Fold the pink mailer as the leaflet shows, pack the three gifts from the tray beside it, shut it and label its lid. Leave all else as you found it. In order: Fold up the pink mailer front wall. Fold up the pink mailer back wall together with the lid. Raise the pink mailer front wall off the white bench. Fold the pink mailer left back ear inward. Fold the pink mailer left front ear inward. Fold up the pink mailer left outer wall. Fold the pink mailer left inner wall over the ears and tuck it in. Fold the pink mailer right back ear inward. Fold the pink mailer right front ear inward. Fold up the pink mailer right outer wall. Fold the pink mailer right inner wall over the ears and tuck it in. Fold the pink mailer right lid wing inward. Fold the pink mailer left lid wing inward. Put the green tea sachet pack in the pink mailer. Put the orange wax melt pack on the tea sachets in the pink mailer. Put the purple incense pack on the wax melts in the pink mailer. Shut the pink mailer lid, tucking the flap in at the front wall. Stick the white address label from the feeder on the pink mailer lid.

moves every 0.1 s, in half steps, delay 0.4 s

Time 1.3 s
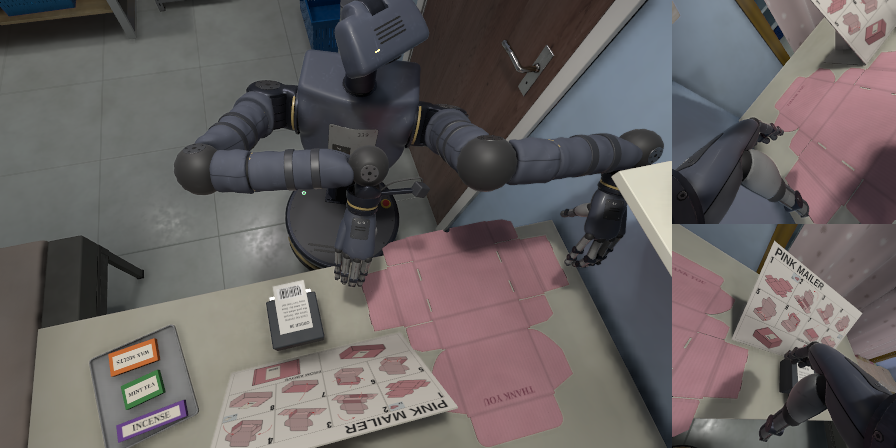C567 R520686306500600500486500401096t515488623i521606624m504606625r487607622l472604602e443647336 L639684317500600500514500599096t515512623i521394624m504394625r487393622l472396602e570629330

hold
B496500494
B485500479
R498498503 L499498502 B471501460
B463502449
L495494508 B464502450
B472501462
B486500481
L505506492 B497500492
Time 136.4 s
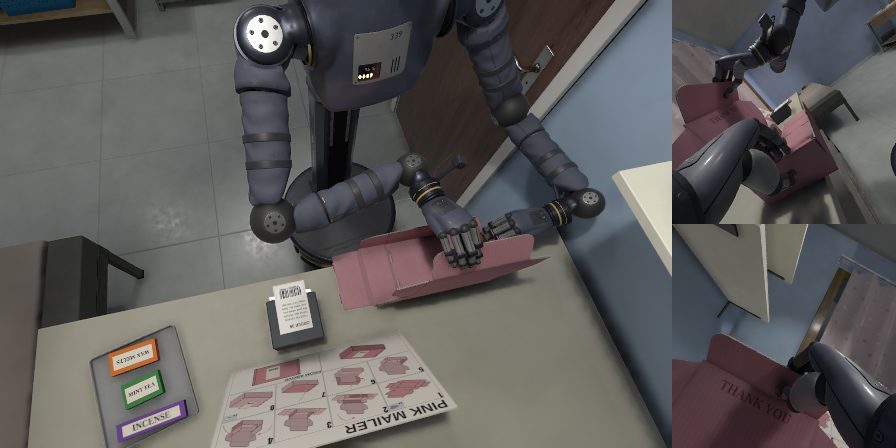C567 R575670299542548423513413452000t515542623i520554625m503553626r487553622l472554610e476667318 L609714330451586486583551521024t515473625i520434625m504433625r488433622l473431610e626688410

R509532482482500495500
R506524490
R505516496t503530485i491485493l500499500
R503508507506498502500
R500502519512498503500t502523490m501493497r501496498e492498497
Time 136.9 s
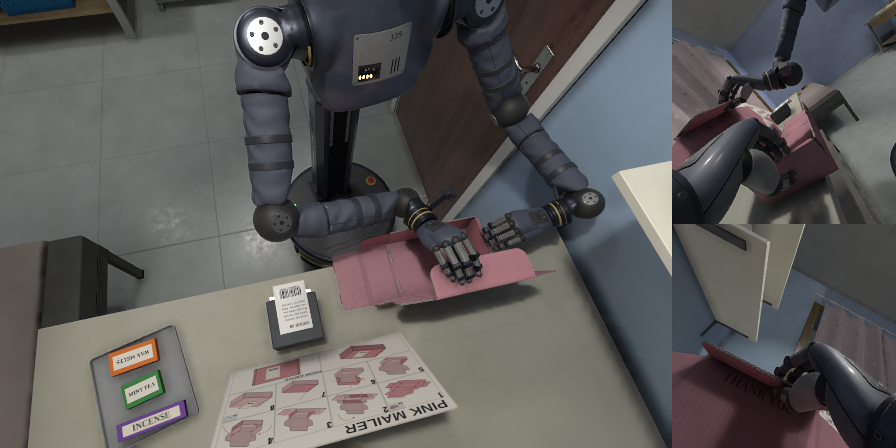C567 R576677292544519412505402481000t516540624i528551625m503553625r487553622l473551609e478671321 L609714330451586486583551521025t515473625i521434625m504433625r488433622l473431610e626688410

R497494531516498505500t501509497i497496498m500498499r500499499l499500500e491496496
R495488537520498506500t500499500i501501500m500501500r500501500l499501500e491498499
R496484536529500507500t500499500i501502500m500502500r500502500l499504501e491500499
R498482529534500510500t500498500i502503500m500503500r500504500l499504500e496500500 Li499502500
R499486521530500510500t500496500i501504500m500504500r500504500l500505500e498498499
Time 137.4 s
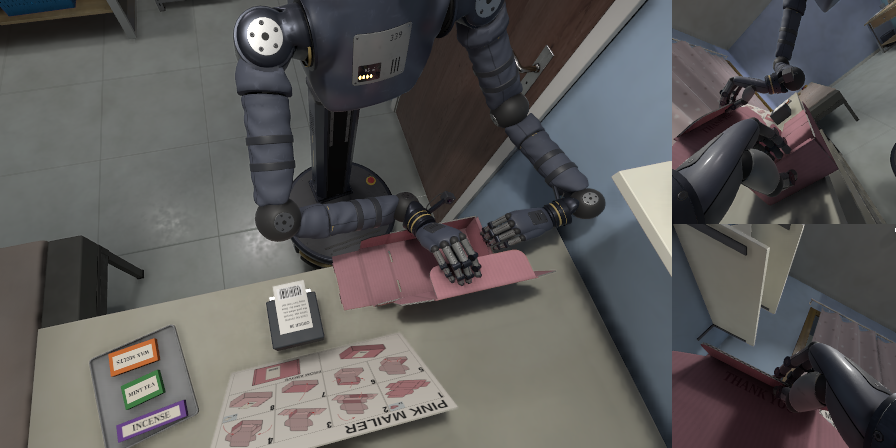C567 R575676296545523414506403477000t516539624i528551625m504553625r487553622l474551610e477670320 L609714330450586486583551521024t515473625i521434625m504433625r488433622l473431610e626688410

R500490514520500506500t500489500i499513500m500513500r500508499l500515499e501496498
R503494507511500502500t499491500i495515500m500511500r500508500
Rt499494500i493511500m500507500r500509500l500509499
Ri494503500r500505500l499503500
Rt500499500i496498500 Li500502499m501508499
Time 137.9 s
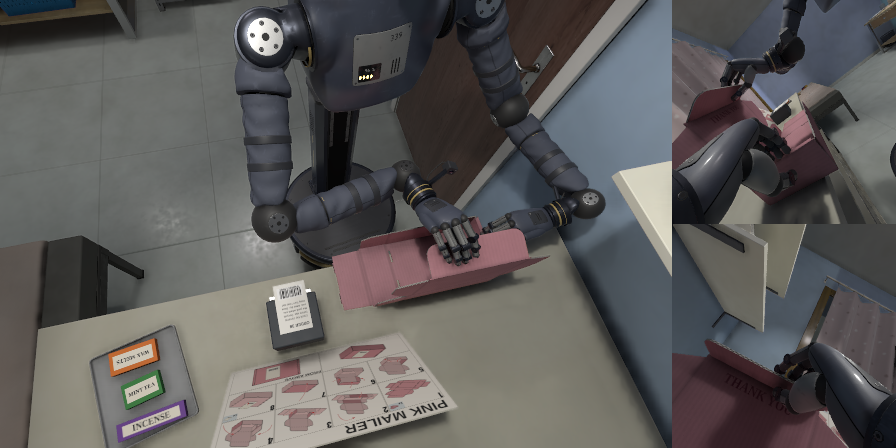C567 R573673304542545421512411456008t516535624i530557625m503558625r487558622l473557610e476670320 L609714330450586486583551521025t515473625i521434626m504433625r488433622l473431610e626688410

hold
hold
R502504497
R503504495 Li500502500m500508499
hold
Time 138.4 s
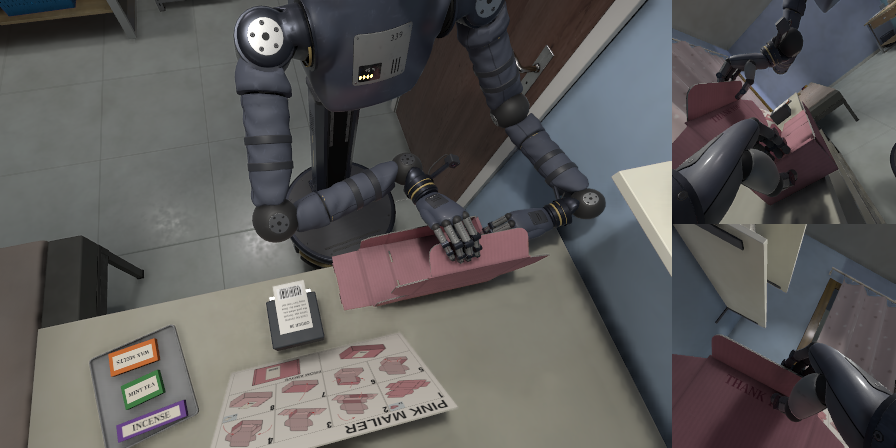C567 R574672305542547423513413453026t515527624i522568625m503568625r487568621l472570609e476670320 L610714330450586486583551521025t515473625i521434625m504433625r488433622l473431610e626688410

R504502498
hold
Li500502500
hold
hold
hold
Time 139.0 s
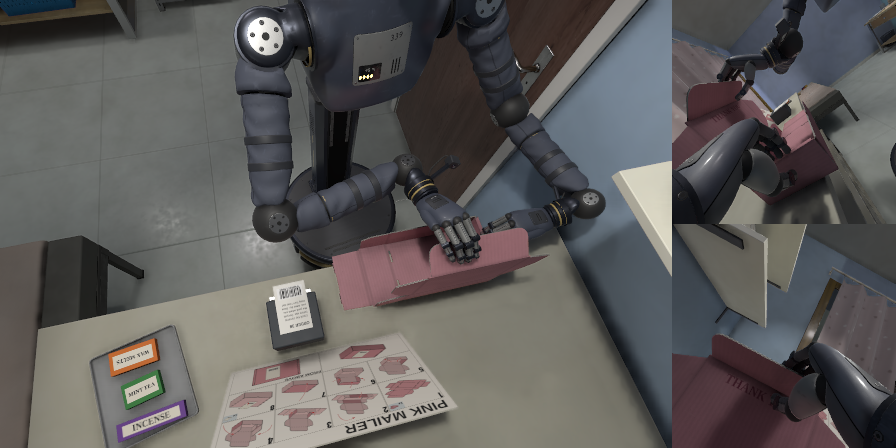C567 R574672304542547423513412453026t515527624i521567625m503568625r487568621l472570609e476670320 L610714330450586486583552521025t515473625i521434626m504433625r488433622l473431610e626688410

Li500502499m500509499
R502498501
R500492507502500501500
R499482516504500500500 L501514503t500501500i500500499m500506499r500498500l500498500
R497474524504500500500 L502498501i500499500
R493470529506498502500t500491500i500508500m501508500r500508500l500508500 L499488497505500492500t500504500i500497501m500503499r500496500l500496499
R486474529512498503500t500483500i500516500m501514500r500516500l500517500 L495486492506502480500t500503500i500496501m500500499
R477484525521498504500i500515500m500515500r500515500l501514500e495496497 L490488489507504471500t500504500i500495500m500493500r500496500l500496500
R469494518529496502500t500491500l500508499e482498498 L490492486507504467500t500503500m500491501
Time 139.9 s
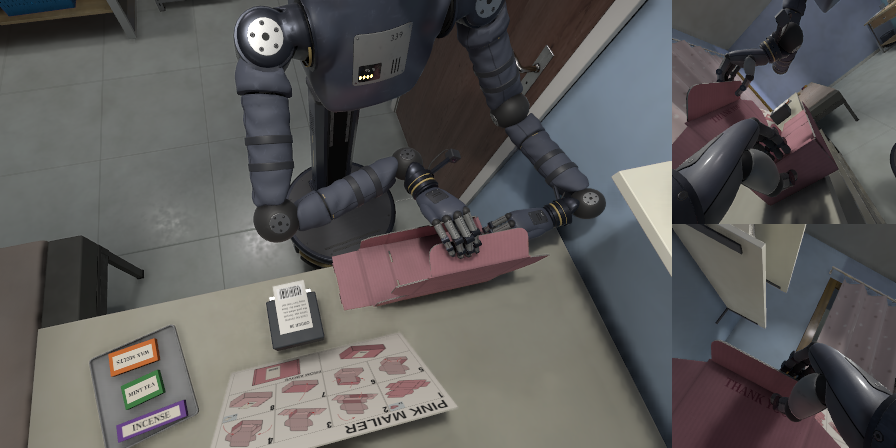C567 R573669308542549424513414451026t515527624i521567625m503568625r487568621l472570609e477670320 L610713330451586487583551521024t515474625i521434625m504435625r488432622l473430610e626688410

R465502513534496503500e471502500 L491496485508502465500t500504500i500495500m500491501r500496500l500496500
R466506512538494503500m500501500e470504502 L491498485508502465500t500504500m500494500l500497500
R466508512538494503500e468502501 L490502486507502471500t500505500i500495500m500494500r500495500l500495500
R465508511536496504500 L489512488505502482500
R464508508536496504500 L488520490503500488500t500505500i500496500m500495500r500495500l500495500
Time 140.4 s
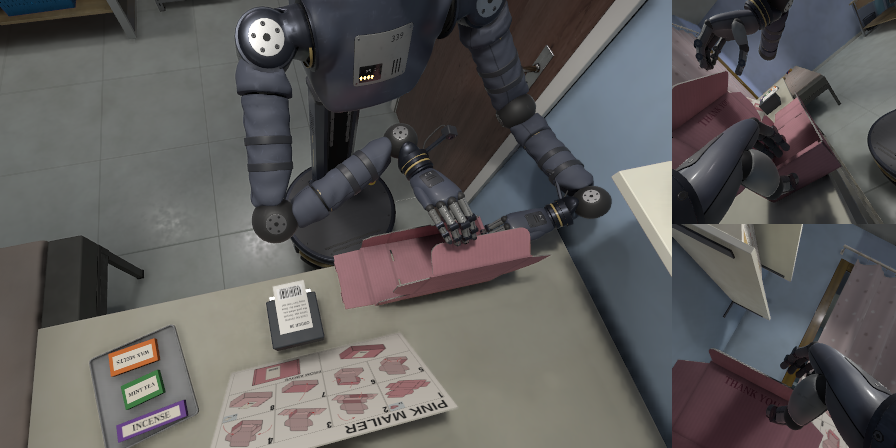C567 R567666314543565438517426434059t515510624i521584625m504584625r487585621l472586609e474670320 L609711327474596494594527522037t515479625i521427625m504428625r488426622l473424609e628685407

R466510504538494503500 L489522488502500489500i500497500l500497500
R458518495536494499500 L489522488501500491500t500505500i500495500m500495500r500496500l500496500
R439536480532498494500e396496521 L488524490501500491500m500497500
R423550467530500491500e361486534 L488524490501500491500t500505500i500495500m500496500r500495500l501498500
R419556460529498488500e351474547 L486522489501500491500i500497500m500497500l500498500
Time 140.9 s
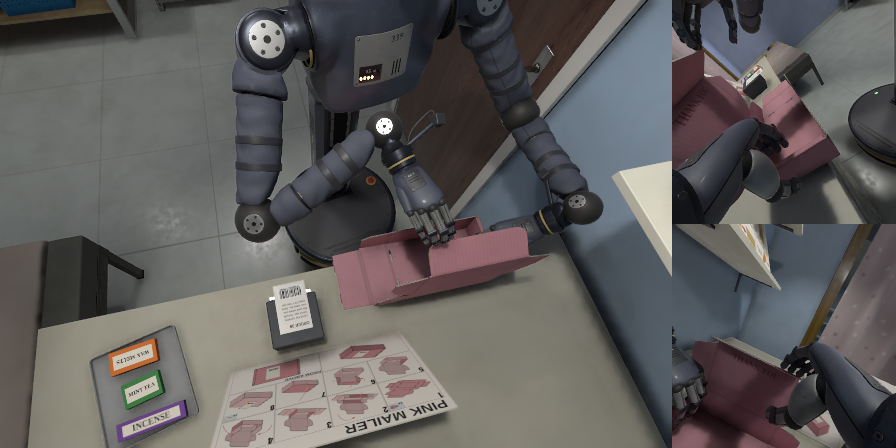C567 R557669318543585470523457413060t515509624i521584625m504585625r487585621l472587609e465671321 L606715324493600499597507521051t515486625i521420625m504420625r487419622l472417609e628684402

R420558454528498487500e357460556 L488524490501500491500t500505500i500496500m500495500r500495500l500495500
R423562450528500487500e373448556 L490524489502500489500
R431566448528500487500 L490524489504500491500t501505500i500496500m500495500r500496500
R442570446526500486500 L489522488503500492500m500497500l500497499
R458578447522500488500 L491520492500500493500
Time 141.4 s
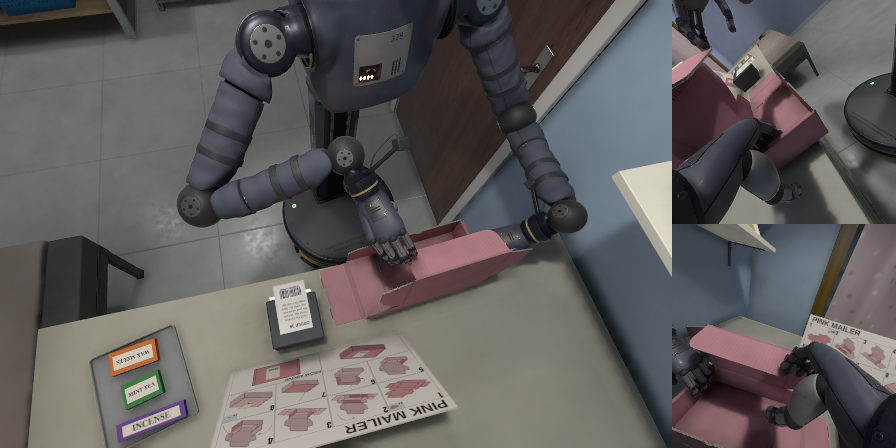C567 R539681310551586491522477405060t515509624i522585625m504585625r487585621l472587609e431665331 L604721321500600500598500522063t514492625i521413625m504414625r487413622l472412609e626685400

R477586447516500489500 L496514495
R491582451513500491500 L500514500
R498564463509500494500 L502516501
R501540477505500496500 L502520501
R501518491 L500522500
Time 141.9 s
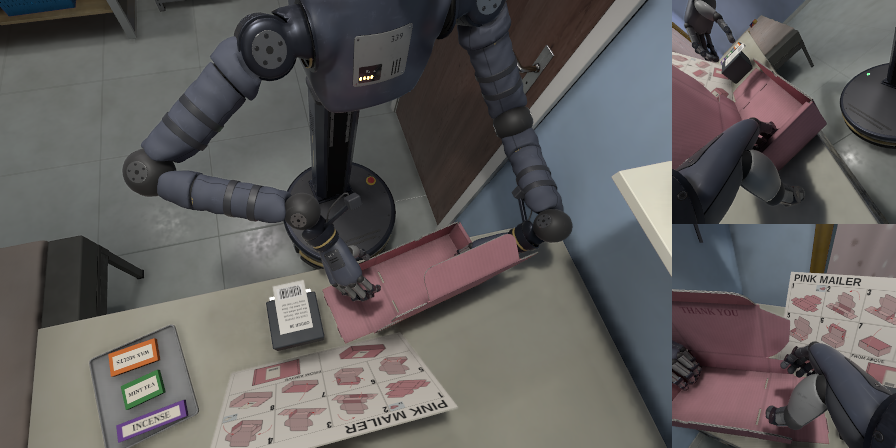C567 R526701297560579510521496402060t515509624i521584625m504585625r487585621l472587609e415658340 L602727319507600501597493522072t515497625i521410625m504410625r487410622l472407608e623685397

L501528503
L502532501
L502534501m500498501
Li499498501m500497501
hold
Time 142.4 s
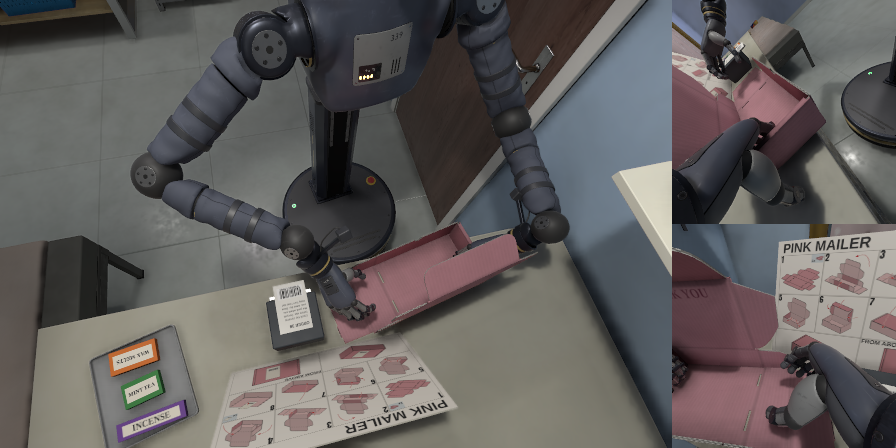C567 R525710292563577513521500402060t515509624i521584625m504585625r487585621l472587609e417660340 L601728319505600500598496522071t515497625i521411625m504411625r487410622l472407608e623686397

Lm499496502
Li498497500m499495501
hold
R502502494 Li498496500
R501502491 Lm500495501
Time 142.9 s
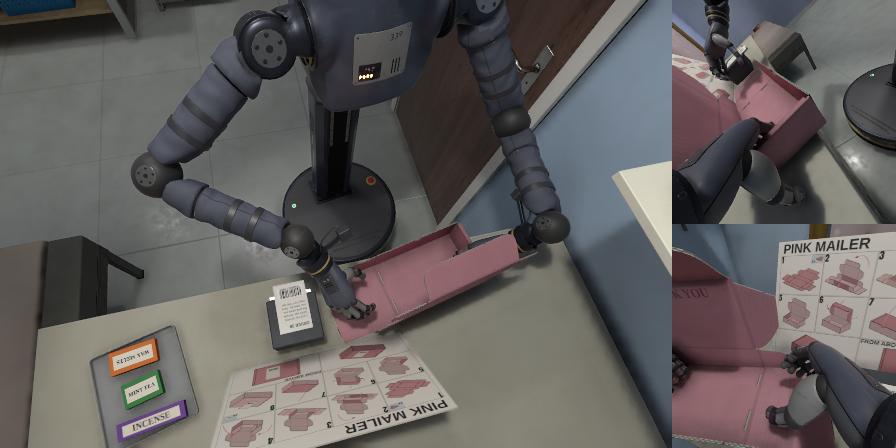C567 R525710292563577513521500402060t515509624i521584625m504585625r487585621l472587609e417661340 L601729319503600500598497521070t515497625i522411626m504412625r487410622l472407608e623686397

Lm500495501
Li499497500
hold
Lm500495502
L501530503t500498500i499502501m500501502r500503500l500506501
L501524503t500496500i500505500m500504501r500504500l500508501
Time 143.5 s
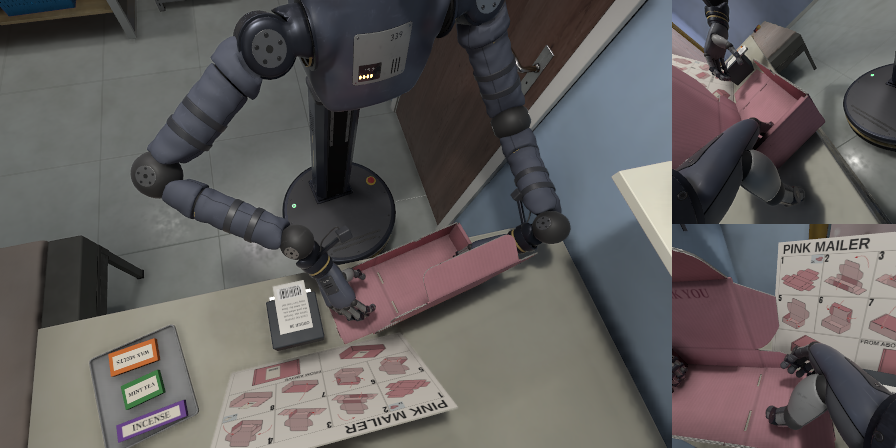C567 R525710292563577513521500402060t515509624i521584625m504585625r487585621l472587609e417660339 L601729319503600499598497521072t515497625i521410625m504410625r487410622l472407608e623686397

L503516502m500505501r500504500l500507501
L503500502t500497500i500504500m500505500r500505500l500506500
L505484503t500497499i500506500m500505500r500505500l500505500
L496478502501492498500t500497500i500505500m500505500r500505500l500505500
L487480501498486506500t499496500i500505500m500505500r500505500l500505500
R499500502 L482490503497486508500t499495500i500505500m500505500r500505500l500505500
L486496500498488506500t500495500i500505500m500505500r500505500l500505500
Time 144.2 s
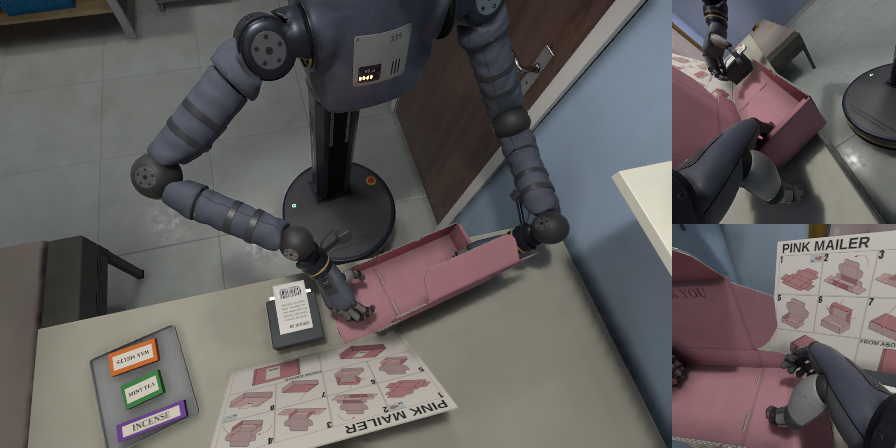C567 R525711291563577514521500402060t515509624i521584625m504585625r487585621l472587609e417661340 L601727319506600501598494521061t516492624i521416625m504416625r487417622l473419609e623686398

R500502500 L491500499500494504500t500495500i500505500m500505500r500505500l500505500
Lt500495500i500505500m500505500r500506500l500505500
Lt500495500i500505500m500505500r500506500l500505500
Lt500495500i500505500m500505500r500506500l500505500
Lt500495500i500505500m500505500r500506500l500505500
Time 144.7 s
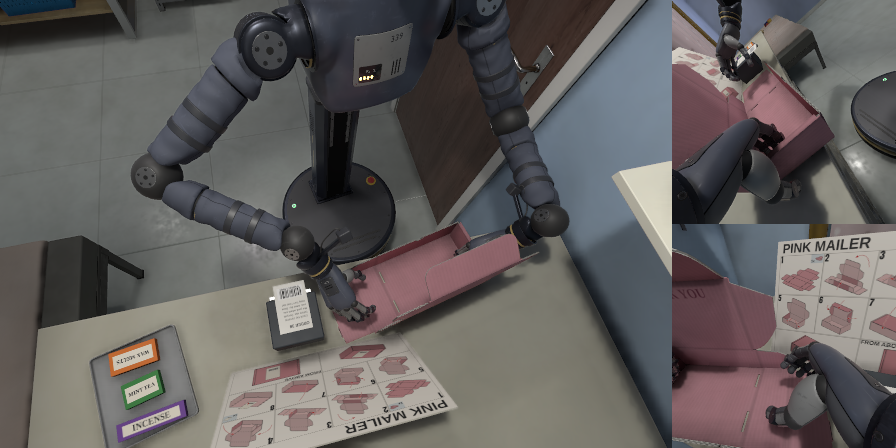C567 R526710291563577513521500402060t515509624i521584625m504585625r487585621l472587609e417660340 L598724319500600500595500531047t515486624i521424625m504424625r487424622l472427609e622687400

Lt500495500i500505500m500505500r500506500l500505500
Lt500495500i500505500m500505500r500506500l500505500
Lt500495500i500505500m500505500r500506500l500505500
Lt500495500i500505500m500505500r500506500l500505500
Lt500495500i500505500m500505500r500506500l500505500
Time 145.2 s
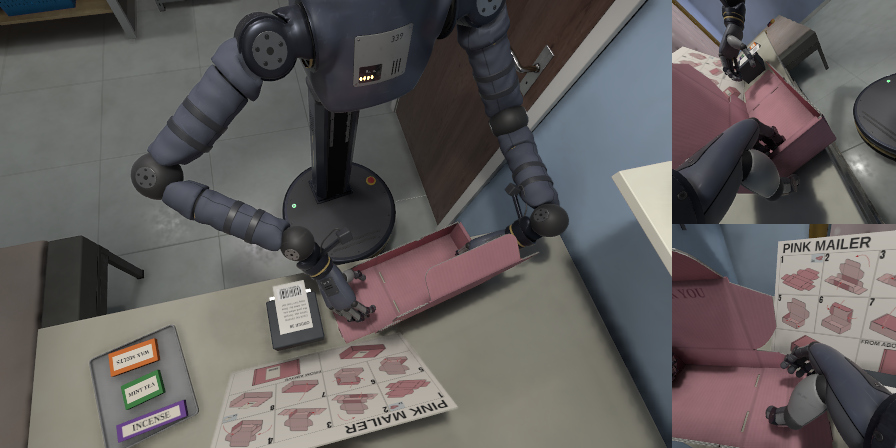C567 R526710291563577513521500402060t515509624i521584625m504585625r487585621l472587609e417660340 L598724319500600500595500531033t515479624i521431625m504431625r488433622l472434609e622687400

Lt500495500i500505500m500505500r500506500l500505500
Lt500495500i500505500m500505500r500506500l500505500
Lt500494500i500505500m500505500r500505499
Lt500494500i500505500m500505500
Lt500499500i500506500m500505500
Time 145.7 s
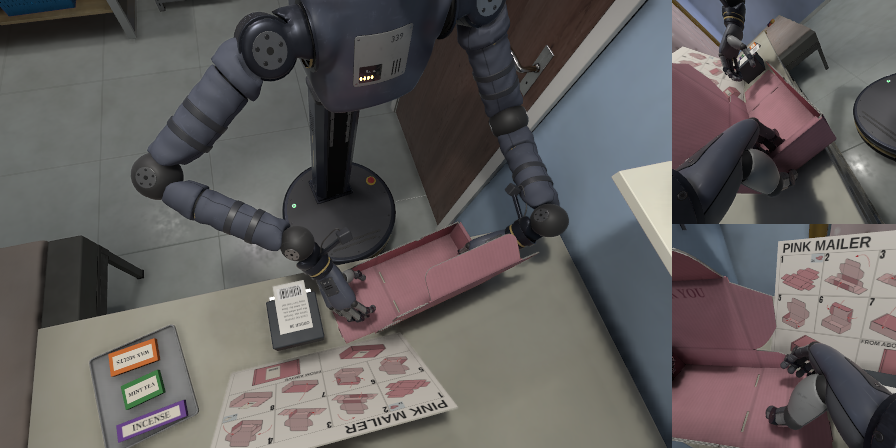C567 R525711291563577513521500402060t515509624i521584625m504585625r487585621l472587609e417660340 L598725319500600500595500531017t515471625i521439625m504439625r487443622l472443609e622687400

Lt500494498i500503499m500501499l501502500
Lt501481494i500508497m501503498r501502499
Lt503470488i499513494m501505497r501503499
L502500501t504467485i499517492m501508496r501504498
R500500500 L507500504500504500500t503467485i498518492m500509496
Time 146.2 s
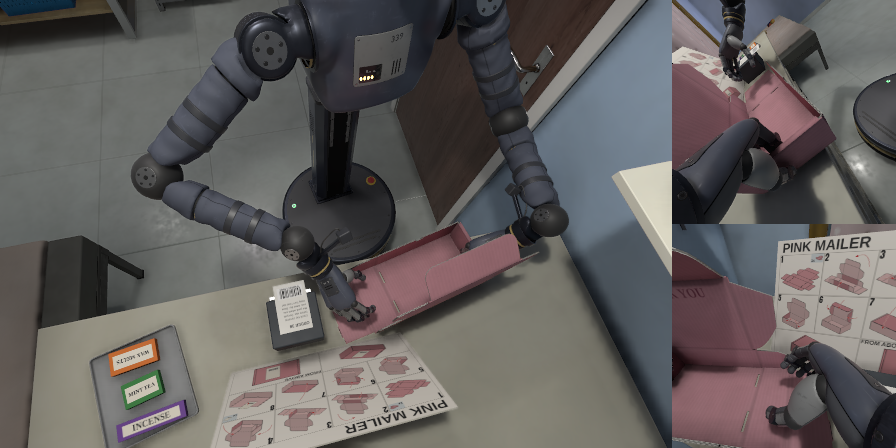C567 R525711291563577513521500402060t515509624i521584625m504585625r487585621l472587609e417660340 L598724319500600500595500531007t515468625i521445626m504446626r487448622l472447609e622687400

L516502508500510500500i497519491l500501500
L522502510500516500500
L524500511500518500500t504469485
L524500511500518500500
L521500511500516500500
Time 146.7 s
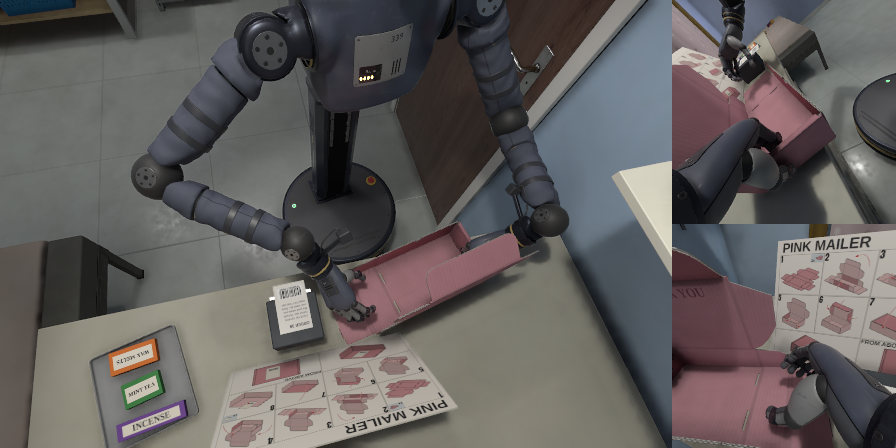C567 R525711291563577513521500402060t515509624i521584625m504585625r487585621l472587609e417660340 L599725319500600500596500529003t516464624i519445626m504446625r488448621l473449609e623687400

L512500508500510500500i503521491r500502499
L505500503
Lt501470486r499500500
hold
R502500501
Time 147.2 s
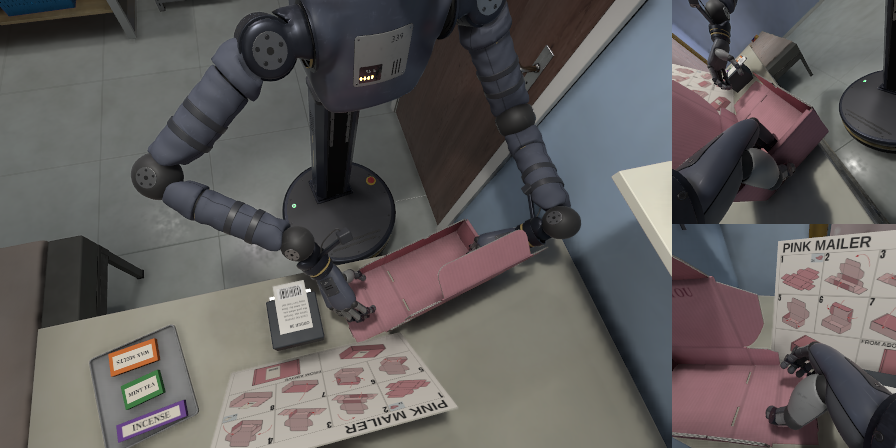C567 R526711291563577513521500402060t515509624i521584625m504585625r487585621l472587609e417660340 L605725322500600500599500514002t516463624i517444626m503447625r488450620l473449609e626684399

R511504505499498502500
R524508511501494503500 Lt498469485r501501500
R540516519498492506500e528516482
R555522526497488508500e542526479
R562522530497488508500e548532481
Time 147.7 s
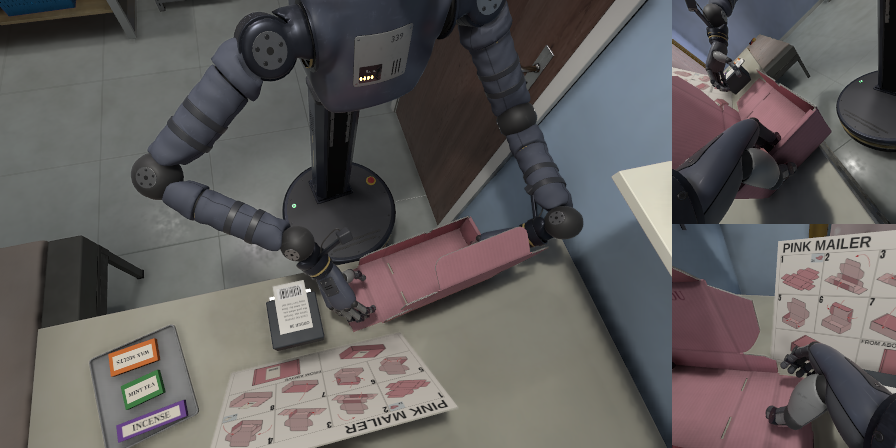C567 R526711291562577514521500402060t515509624i521584625m504585625r487585621l472587609e417661339 L605725322500600500599500514003t518463624i522444626m503447625r487450620l473449609e626684399

R560524529497490508500
R551524528498494506500
R544522528
R531518529 Lt497470486
R518514528
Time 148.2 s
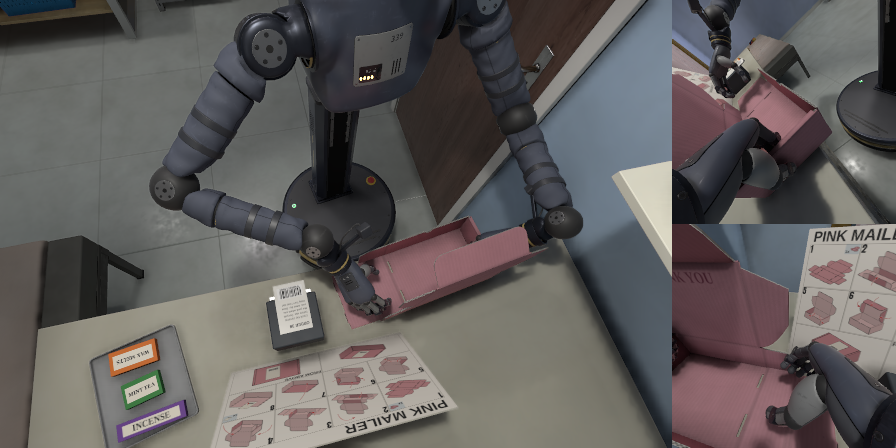C567 R538716297556581518530500405060t515509624i521584625m504585625r487585621l472587609e428668335 L605725322500600500599500514003t518463624i522444626m503447625r488449621l473449609e626684399

R504508527
R496502528500502500500
R492500531500508500500
R491500532500514500500
R493500533500516500500
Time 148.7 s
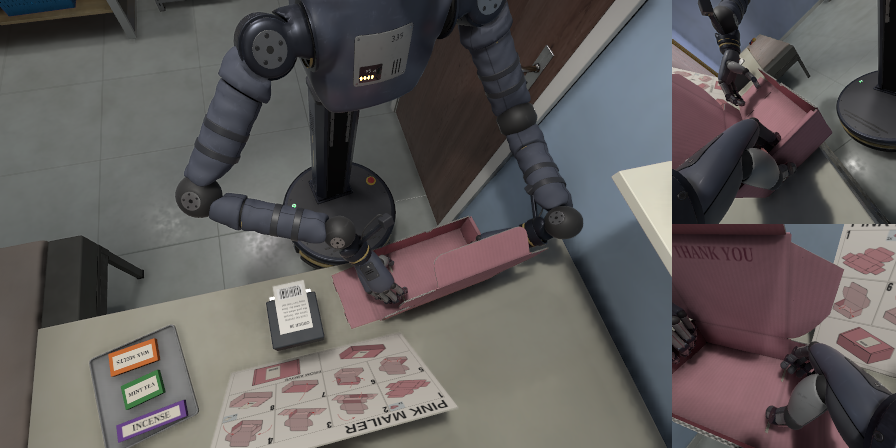C567 R547721305554582518531500405060t515509624i521584625m504585625r487585621l472587609e434675337 L605725322500600500599500514003t517463624i522444626m503447625r488449621l473449609e626684399

R495500530500514500500
R496500528500512500500
R497500527500512500500
R499500521500510500500
R499500513500506500500e503506507 Lt498469485i497519491r500504498l501502499
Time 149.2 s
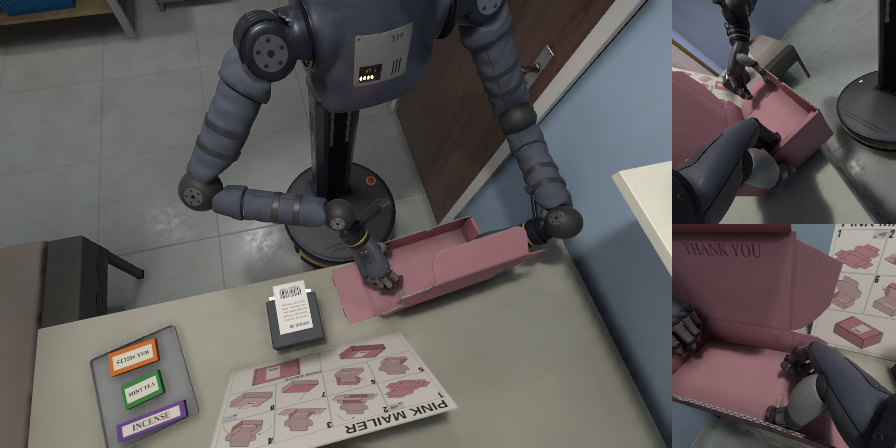C567 R545721313556582513522500402060t515510624i521584625m504585625r487585621l472587609e432680344 L605725322500600500599500514003t517464624i522445626m503447625r488449621l473449609e626684399

R500500507500504500500t500499500
Rt499499500
Rt500499500
hold
hold
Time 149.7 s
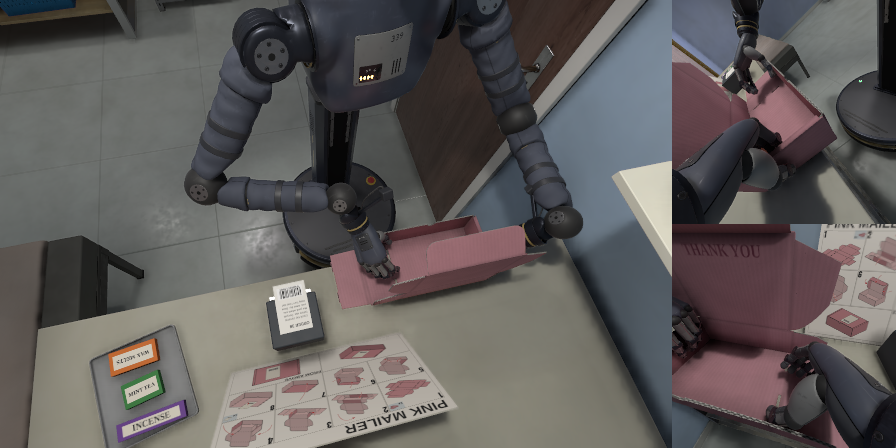C567 R544721318557582507513500401060t515510624i521584625m504585625r487585621l472587609e433684348 L605725322500600500599500513003t516465625i526447625m503447625r487448621l473449609e626684399

hold
R499500502
R498498506
Lt499466484i493518491l502502499
R499500502
hold
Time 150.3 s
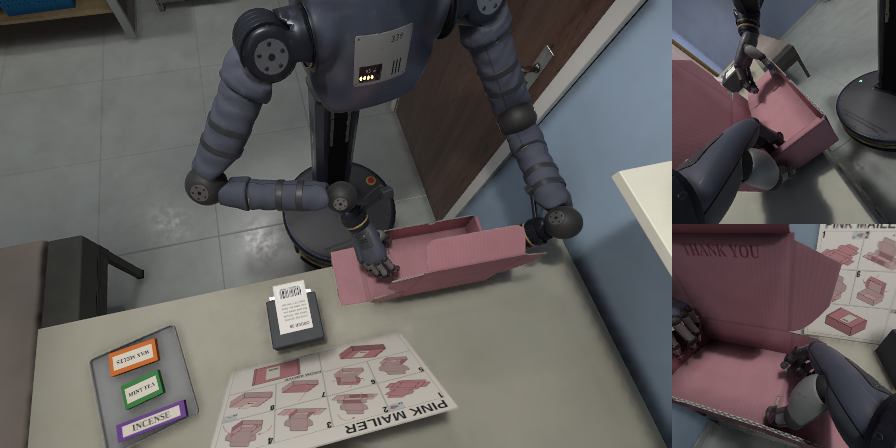C567 R544721319557582507513500401060t515509624i521584625m504585625r487585621l472587609e433684348 L605725322500600500599500514003t516466625i527447625m504447625r487448621l473449609e626684399

hold
R497498491 Lt500475490i500513494m501506497r501504499l502501499
R487492480t499500500 L501500498501498498500t500491497i500505498m500502499r500501500l501500500
R463480469502498497500 L502498497502494494500t500501500i500499500m500499500r500499500l500499500
R436472463502496494500 L502494497502492489500
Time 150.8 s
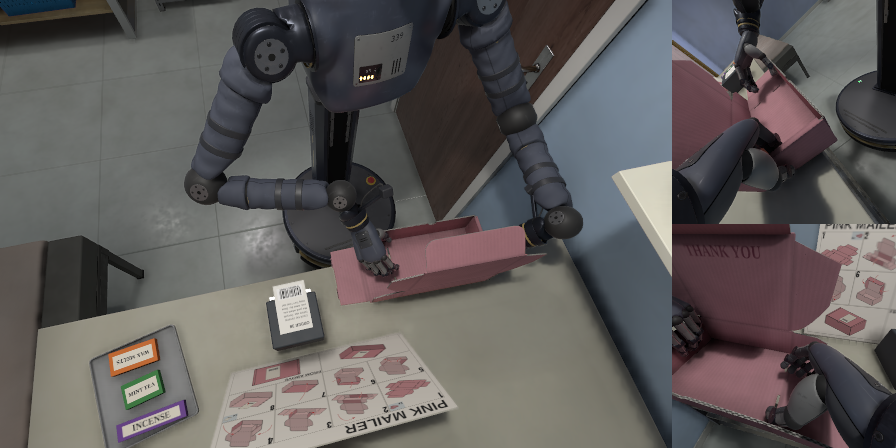C567 R544721319557582507513500401060t515509624i521584625m504585625r487585621l472587609e433684348 L605725323500600500599500513003t514465625i520446625m503447625r487448621l472449609e626684399

R416466465501494491500e414416497 L501494498502494489500t500501500i500499500m500498500r500498500l500498500
R413464465501494491500e416406501 L498496499500496493500m500499500
R434470448501496491500e442418494 L495500497t500504500i500494500m500493500r500493500l500494500
R459478431502496494500e474444485 L495502497t500503500i500495500m500495500l500493500
R487488432e500474478 L495504497t501509499i500488500m500488500r500487500l501488500
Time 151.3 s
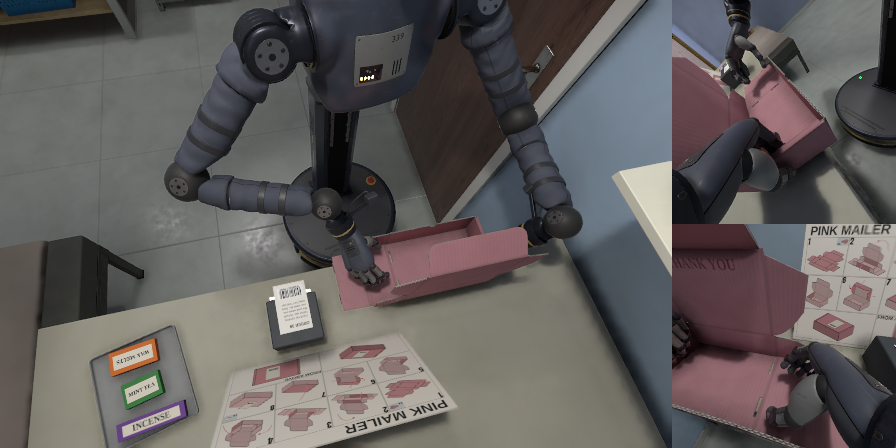C567 R532715311560580510516500401060t515509624i521584625m504585625r487585621l472587609e420672346 L606724322506600502598494517008t514468625i521444626m503445625r487446622l472447609e626684399

R504494446e514494478 L495504497t501501500i500496500m501496500r501495500l500493500
R508500472e511502486 L494504498t500507500i500491500m501491500r501490500l500488500
L496502500t500502500i500497500m500497500r500497500l500493500
R500500500 L496502500t500510500i500489500m500489500r500490500l500488500
L494502498t500502500i500498500m500498500r500498500l500497500
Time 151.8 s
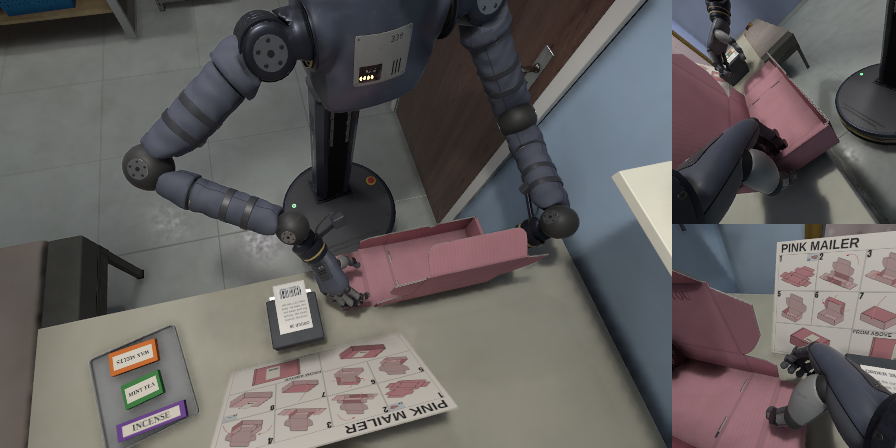C567 R523710296563577512518501402060t515509624i521584625m504585625r487585621l472587609e414659343 L604724321507600501598493518025t515474624i521434626m503434625r487434622l473435609e626684398

L492502497t500508500i500492500m500492500r500491500l500491500
L494502498t500502500i500498500m500498500r500497500l500497500
L495502497t500510500i500490500m500490500r500490500l500490500
L494502498t500502500i500498500m500498500r500498500l500498500
L494502498t500509500i500491500m500491500r500491500l500492499
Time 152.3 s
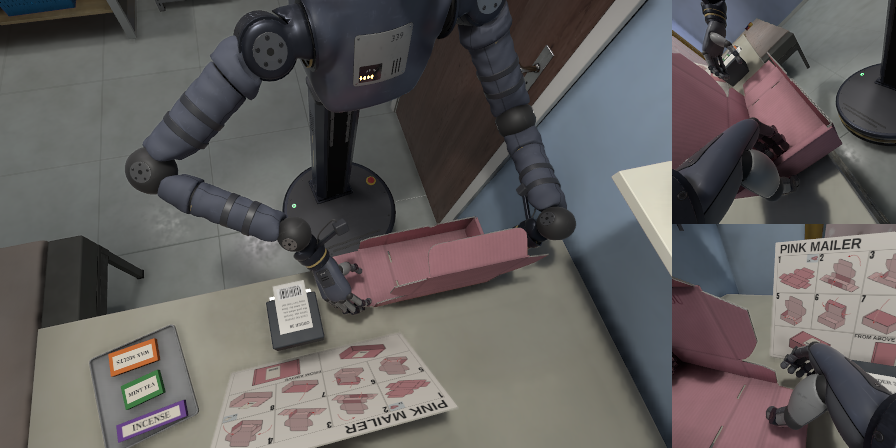C567 R523710295563577512518501402060t515509624i521584625m504585625r487585621l472587609e414659342 L603725321507600501598493518041t515481625i521426626m504426625r487425622l472423610e625684398

L495502497t500503500i500497500m500497500r500497500l500498499
L495504497t500508500i500492500m500492500r500492500l501495499
L495504497
L496506500
L500508500
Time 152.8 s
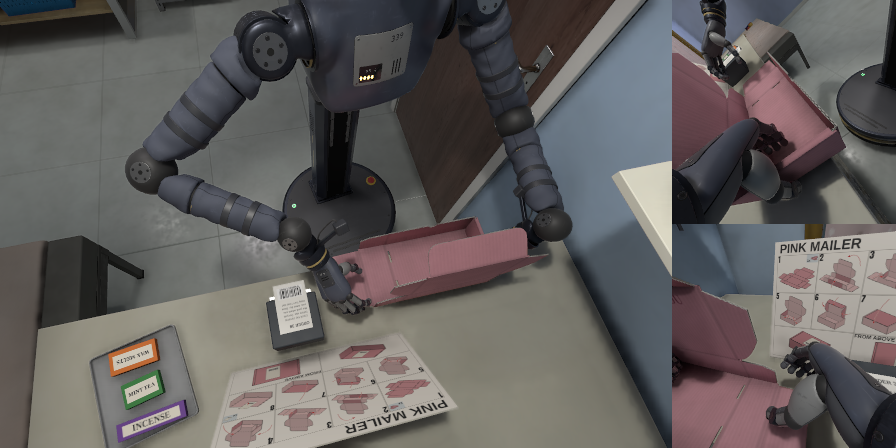C567 R523710295563577512518501402060t515509624i521584625m504585625r487585621l472587609e414659342 L601726320507600501598493518061t515491625i521415626m504415626r487414622l472413609e624685397

L502514501
L500520500
L499522502
L501528503t501499500m500501500r500505500l499503501
L501534503t501494500i500501500m500502500
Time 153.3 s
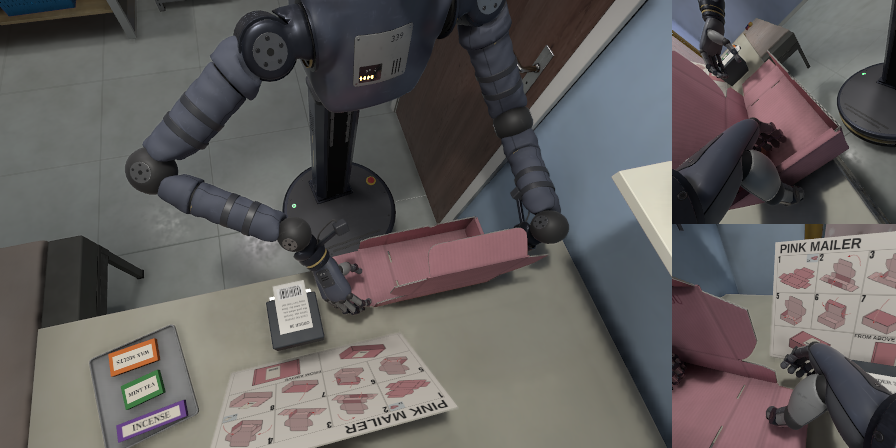C567 R523710295563577512518501402060t515509624i521584625m504585625r487585621l472587609e414659342 L601728319507600501598493518071t515496625i521410626m504410626r487409622l473410609e623685397

L502536501m500501500
Li500502500m500502500r500504500l500503500
Lt500499500i500501500
Lt500501500
Li500500501
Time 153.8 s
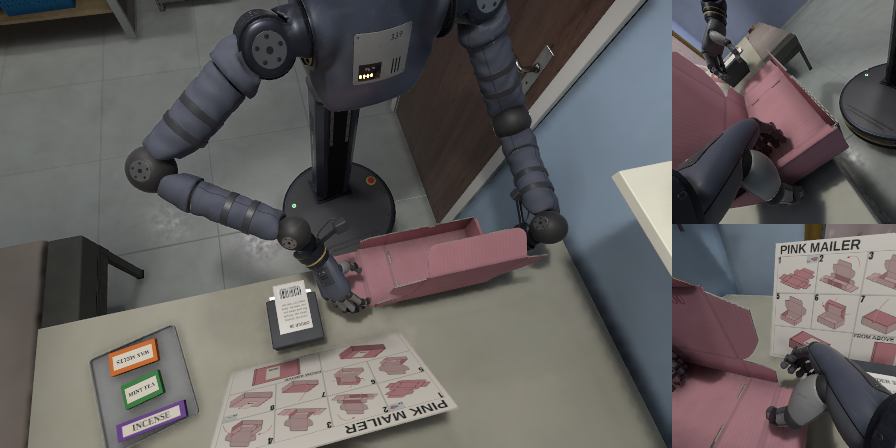C567 R523710296563577512518500402060t515509624i521584625m504585625r487585621l472587609e414659342 L600728319504600500598496518066t515493625i521412625m504413625r487414622l472413609e623685397

Lt500501500
Lt500501500i500499501
Lm500500501
R504504491 Lt500501500
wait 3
R509512479501498498500
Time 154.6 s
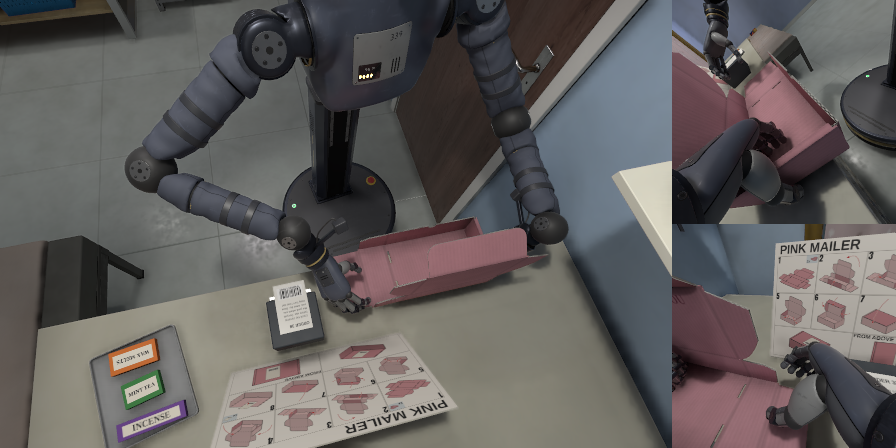C567 R523710295563577512518500402060t515509624i521584625m504585625r487585621l472587609e414659342 L600729319503600500598497518067t515495625i522413625m504413625r487417622l472415609e623685397

R514524466501496498500
R526548471500496500500
R536564488
R546552503
R545528512500500500500
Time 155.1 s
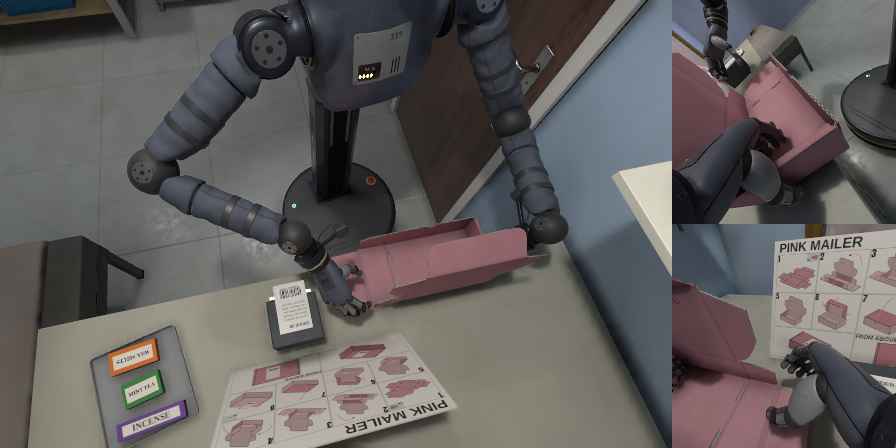C567 R525713291563576513520500402060t515509624i521584625m504585625r487585621l472587609e417660340 L600729319503600500598497518067t515495625i522413625m504413625r487417622l472415609e623685397

R528512523
R511506531
R502502537
R504502538
R511502538
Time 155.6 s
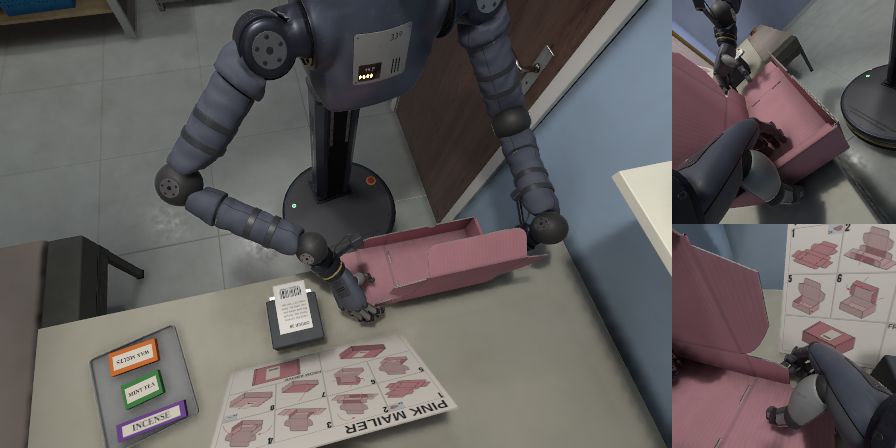C567 R534722295563576513521500402060t515509624i521585625m504585625r487585621l472587609e425671340 L600729319503600500598497518067t515495625i522413625m504413625r487417622l472415609e623685397

R517502537i500498500e502512511
R523502534i500497500
R528502530
R536502525
R539502520i500497501
